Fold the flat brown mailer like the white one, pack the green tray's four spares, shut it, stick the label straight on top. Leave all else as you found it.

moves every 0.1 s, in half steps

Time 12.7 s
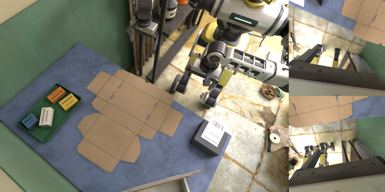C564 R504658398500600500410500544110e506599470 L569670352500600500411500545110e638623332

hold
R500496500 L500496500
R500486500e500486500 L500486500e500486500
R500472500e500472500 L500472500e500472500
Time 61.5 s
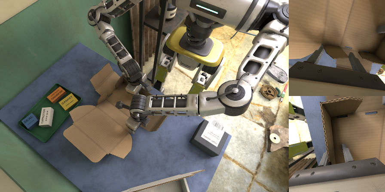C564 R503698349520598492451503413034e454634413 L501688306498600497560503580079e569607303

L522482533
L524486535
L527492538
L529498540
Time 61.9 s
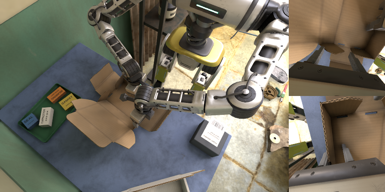C564 R503698349520598492451503413034e454634413 L506683313498600497560503580079e572603300

R494528497 L529504540507500495500
L527508538507498495500
L519510525e502498498
hold
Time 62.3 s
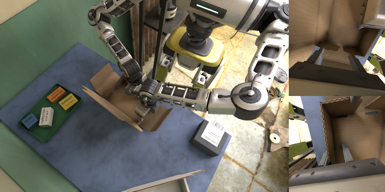C564 R503698349520598492451503413034e454634413 L510682319499600498559502580078e574602298

hold
L502510502
L503510504
R496528499 L512514514
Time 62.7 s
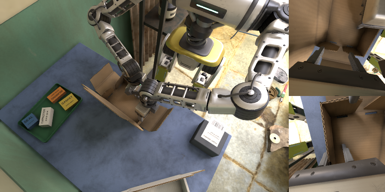C564 R503698349520598492451503413034e454634413 L510682319499600499559502580078e574601298

R496526499 L519520523
L516522518
L507522509
L503520504502504496500
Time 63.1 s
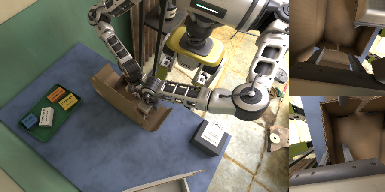C564 R503698349519598492451503413034e454634413 L512683322499600499559502580078e575602298

L501520504502506496482
L499520506
L497520506502498496500
hold
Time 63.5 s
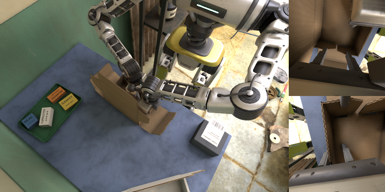C564 R503698349519598492451503413033e454634413 L512684323501600500560500580060e574602298

hold
L496516498
L496516498502500500500
hold
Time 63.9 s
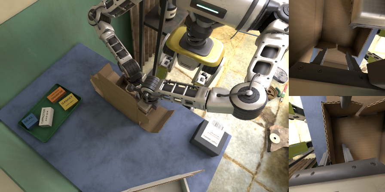C564 R503698349519598492451503413034e454634413 L512684324500600499560500580060e574602298

hold
R496494498504514499507
R494460499504524497500
R483424506505520495500
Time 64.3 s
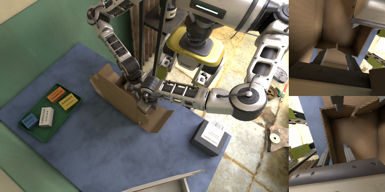C564 R503693349520598492442505419040e453633414 L512684323500600500560500580060e574602298

R469408518505512495500
R457414525507514493500
R446428527507526491500
R434444526510542487500
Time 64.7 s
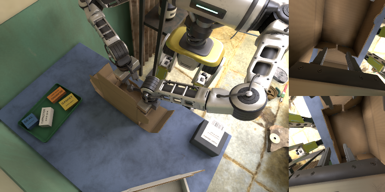C564 R493675355524597492430512429040e447622421 L512684323500600500560501580060e574602298

R426456525512556485500
R420466526512562485500
R418474530512562485500
R413482535512560485500
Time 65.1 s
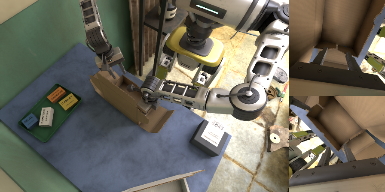C564 R478668360530595489410524463040e444608436 L512684323500600500560501580060e574602298

R408488539512558485500
R406494543512558485500
R406498543512558487500
R410510541512558487500
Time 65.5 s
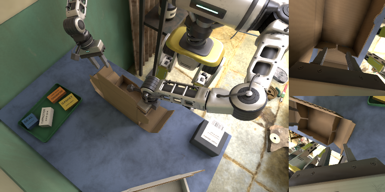C564 R456666371534592482407536512040e446593447 L512684323500600500560501580060e574602298

R419526536512558487500
R441558523512554487500
R465582510509548489500
R484578502507536491500
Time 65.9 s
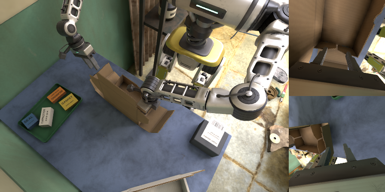C564 R445677375534591476421541545040e447593448 L512684323500600500560501580060e574602298

R490556501505524495500
R494530499502512498500
hold
hold
R500502498
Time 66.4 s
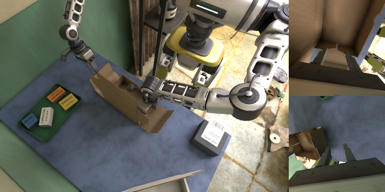C564 R444684375534591474428542555040e446597447 L512684323500600500560501580060e574602298

hold
hold
R498502498
R499502496
hold
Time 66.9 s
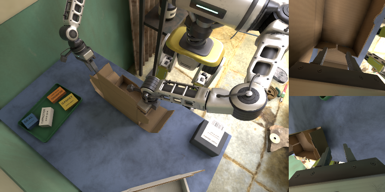C564 R444684375533591474428542555040e446597447 L512684323500600500560501580060e574602298

hold
hold
R521510480492500487508
R543516465481500473516
R549518462478500469500
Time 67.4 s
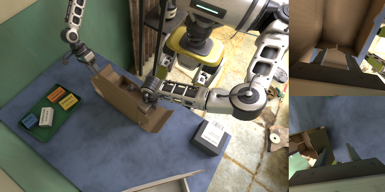C564 R448686371542585468432552551056e446600445 L512684323500600500560501580060e574602298

R547516464476500469504
R545512463476500469500e502538484
R545504465479500471500
R542492467488500482500
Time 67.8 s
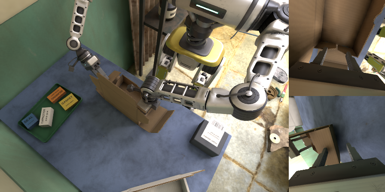C564 R457688365557569456445572542060e447608443 L512684323500600500560501580060e574602298

R540486469497502496497
R536482468502506512500
R530482468505512527495
R526484469506514533500
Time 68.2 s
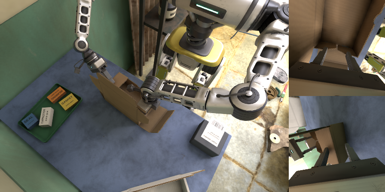C564 R465684358555569453445573541053e446606443 L512684323500600500560501580060e574602298

R522490472508514533493
R513498479508512535500
R504506484507512537496
R497512490505512537500
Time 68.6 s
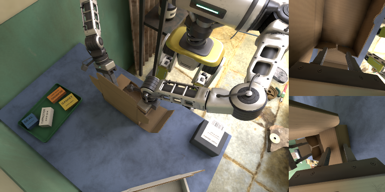C564 R470682353527584453431551552042e446604443 L511684323499600500560501580060e574602298

R495516491503510537500
R493520491503510537500
R491522493501510536500
R491526493501508536497
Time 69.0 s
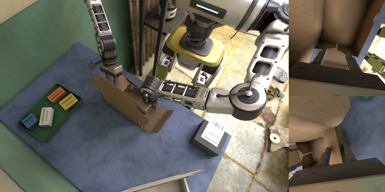C564 R469685352500588453424531557042e446609440 L511684323499600500560501580060e574602298

R491530493501506538493
R491530493499506538500
R491532493495504538491
R489534495494502535500
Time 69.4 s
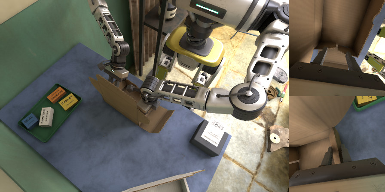C564 R467689350473583452421509560026e449620437 L511683323500600500560501580060e574602298

R491534495492502529500
R492530497496502518500
R492524501499500506474
R491522505502500500500
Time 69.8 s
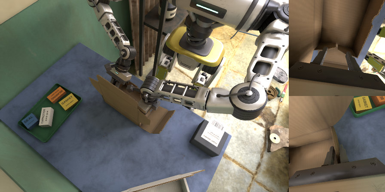C564 R466692350462576447420501560010e451625436 L511683323500600500560500580060e574602298

R494522503
R491520507
R487520508
hold
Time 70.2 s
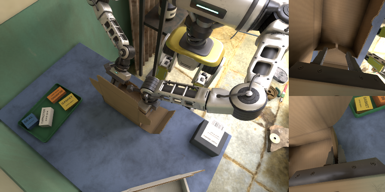C564 R466692350462576447419501559008e451624437 L511684323499600500560500580060e574603298

hold
hold
hold
hold
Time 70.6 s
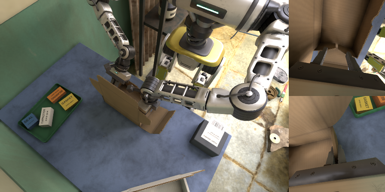C564 R466692350462576447419500558008e451624437 L511684323499600500560500580060e574603298

R489526509502506500509e501504496
R489536509
R487544508502506500509
R489554509
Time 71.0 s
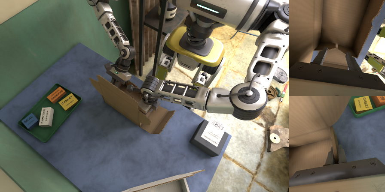C564 R466693350461574446420501559010e451625436 L511683323499600500560501580060e574603298

R489552511508504497509
R489552511
R489548509
R487546508
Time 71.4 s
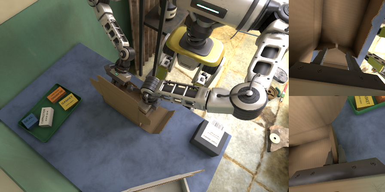C564 R466695350463577448420501560010e451625436 L511684323499600500560501580060e574603298

hold
hold
R487548506
R487550506
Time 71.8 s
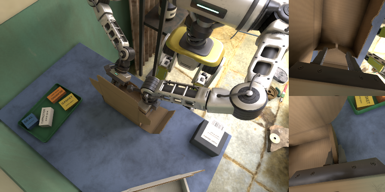C564 R466695350463577448420501560010e451625436 L511684323499600500560501580060e574603298

hold
hold
R487524506501504504490
R487504506
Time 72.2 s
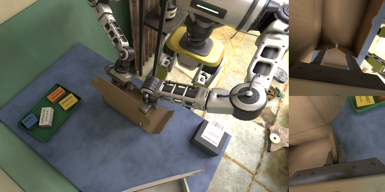C564 R466695350463578449420501559009e451625436 L511684323500600500560500580060e574603298

R487498506
R487496504
hold
hold
R490500501498502502500
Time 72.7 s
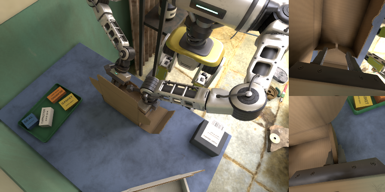C564 R466694351462578449420500560009e451625436 L511684323500600500560500580060e574603298

hold
hold
R490508501498502502509
R490516501
R490522503
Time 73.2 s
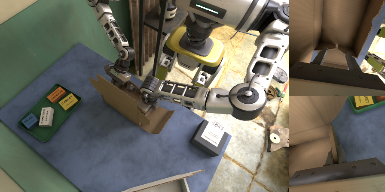C564 R465695351463578449420501560009e451625436 L511684323499600500560500580060e574603298

R490530503498502504509
R490536503
R490540503
hold
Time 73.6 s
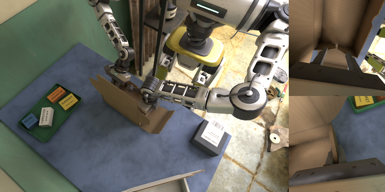C564 R465695351463578449420501560010e451625436 L511684323499600500560500580060e574603298

R490540503
hold
hold
hold
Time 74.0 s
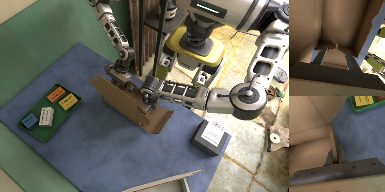C564 R465695351463578449420501560010e451625436 L511684323499600500560500580060e574603298

hold
hold
hold
R490528501 L511484495502490498481
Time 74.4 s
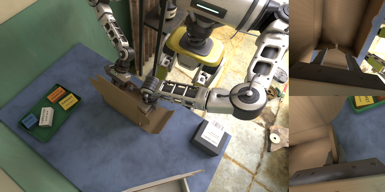C564 R465695351463578449420501560010e451625436 L511684323499600500560500580060e574603298

R490518501 L517454490506476499500
R490514501 L520442486512460502500
L526450487516448502500e550474474
L530464486518442502500
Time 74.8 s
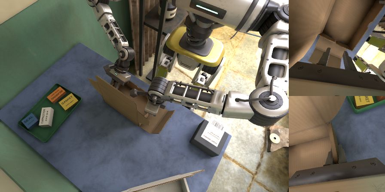C564 R465695351463578449420501560010e451625436 L516673321498600508536494593041e583598293

L533474482520438503500
L541484475520438503500
R490514501 L548492468520438503500
L553498460520438503500
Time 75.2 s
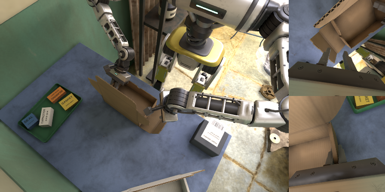C564 R465695351463578449420501560010e451625436 L527669315487597520486478597041e599598289

L556502455520438503500e594506494
L554508452520438503500e593502500
L550516456520438503500
L539544463518440502500
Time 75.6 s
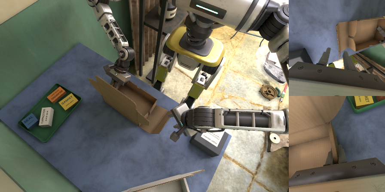C564 R465695351463578449420501560010e451625436 L537670306476594525449466579041e620599288

L524570471516444502500
L513572479514456502500
L506556485510470501500
L501530492504486501500
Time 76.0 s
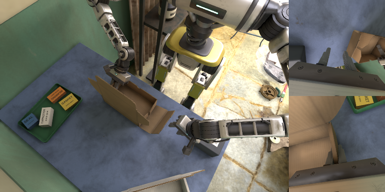C564 R465695351463578450420501560010e451625436 L541684301466591525427458553041e626607291

L498510498
hold
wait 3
L498500500
L498500502
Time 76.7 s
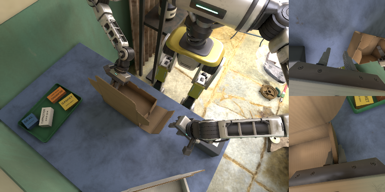C564 R465695351463578450420501560010e451625436 L541685301466591525427458553041e626607291

hold
hold
hold
L467506520510500513507
L434512540519500525515
